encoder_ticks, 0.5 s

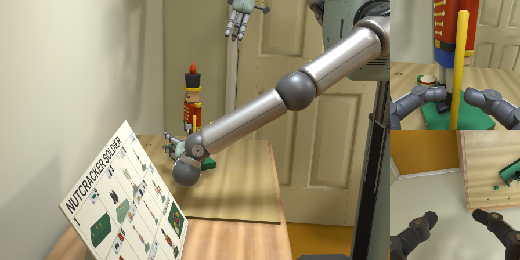R joints 150 37 -117 129 -73 30 98, 441 -178 386, 23 -5 -97, 20 98 0, 44, tips 0 -32 145, 23 103 129, 0 30 146, -23 102 130. L joints 62 28 -96 32 -36 93 113, 600 153 98, -13 -99 -1, -99 13 0, 18, tips 0 19 129, 23 -87 140, 0 -17 130, -23 -89 139. Torso joints 774. Base. Camera 668 1479 590, -5 -95 -32, -100 5 2
3758,2467,713,3510,1223,2387,3160,44,0,-32,145,23,103,129,0,30,146,-23,102,130,2757,2368,950,2414,1641,3102,3331,18,0,19,129,23,-87,140,0,-17,130,-23,-89,139,774,0,0,2048

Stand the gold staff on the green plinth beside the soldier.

3758,2467,713,3510,1223,2387,3161,44,0,-31,145,23,103,129,0,30,146,-23,103,129,2791,2453,1033,2570,1527,3011,3295,20,0,20,129,23,-102,130,0,-18,130,-23,-102,130,774,0,0,2048
